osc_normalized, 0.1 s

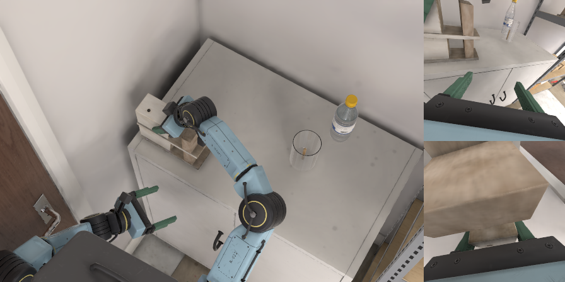R 554 -245 126, 42 41 -81, -70 71 0, 66. L 327 -192 70, 27 -87 -41, -95 -30 1, 92. Camera -344 -195 1904, 41 -8 -91, -22 -97 -1

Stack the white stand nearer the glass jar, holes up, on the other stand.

[-0.003, 0.000, -0.008, 0.000, 0.000, 0.000, 0.04, 0.000, 0.000, 0.000, 0.000, 0.000, 0.000, -0.67]
